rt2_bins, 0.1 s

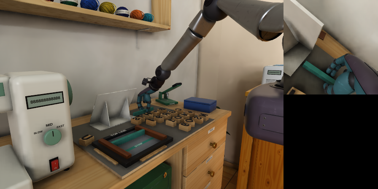R 698 -146 789, 0 0 -100, 100 0 0, 25, tips 15 27 124, 24 66 125, 7 67 125, -10 40 66, -21 39 59. Base. Camera 63 521 1062, 69 -70 -20, -72 -70 -1

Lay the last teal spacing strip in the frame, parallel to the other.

0 128 128 128 128 128 128 190 128 128 128 128 128 128 128 128 128 128 128 128 128 128 128 128 128 128
